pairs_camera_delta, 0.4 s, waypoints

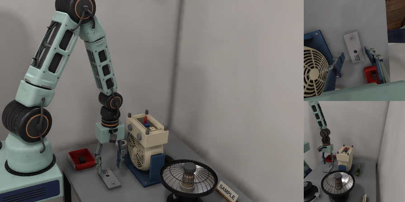R -164 250 1328, -7 91 40, -87 14 -47, 70. Base. Camera 841, 7 -91 -40

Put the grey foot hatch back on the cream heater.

position x=-4 y=+39 z=+18 rotation rx=+0.0 ry=-0.1 rz=+0.0 | base forward=+0 left=+0 turn_left=+0.0
